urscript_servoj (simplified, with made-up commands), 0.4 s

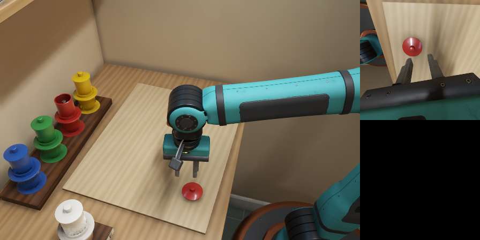R joints -32 -18 118 0 80 92, 408 213 83, 0 0 -100, 87 50 0, 35. Camera 125 653 768, 41 -60 -69, -83 -56 0
servoj([-0.5541, -0.3156, 2.0640, -0.0055, 1.3930, 1.6020])
rq_move(173)

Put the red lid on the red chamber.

servoj([-0.5934, -0.3429, 2.1244, 0.0004, 1.3630, 1.6401])
